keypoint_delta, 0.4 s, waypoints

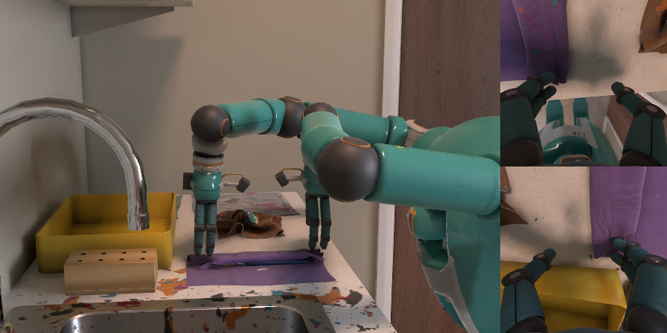R -96 365 1192, -9 98 17, 8 18 -98, 84, tips 0 -51 146, 12 50 147, -12 50 147. L 129 364 1226, -2 98 18, -7 -18 98, 84, tips 0 51 146, 12 -50 147, -12 -50 147. Base. Camera 412, 0 18 98, 100 1 0

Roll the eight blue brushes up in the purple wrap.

R499513499502500505503502496t500500500i500500500m500500500 L500513500499499505500501496t500500500i500500500m500500500 B500500500
